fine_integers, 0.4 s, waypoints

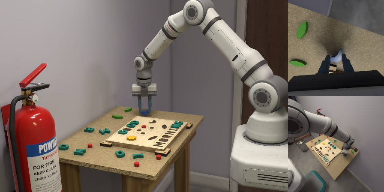R 596 -240 33, 0 0 -100, -96 -28 0, 32. Base. Camera 92 1282 579, 30 -91 -29, -95 -31 -3
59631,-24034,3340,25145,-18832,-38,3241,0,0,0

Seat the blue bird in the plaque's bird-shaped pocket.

55354,-17234,6435,27161,-15784,2,5,14,0,0
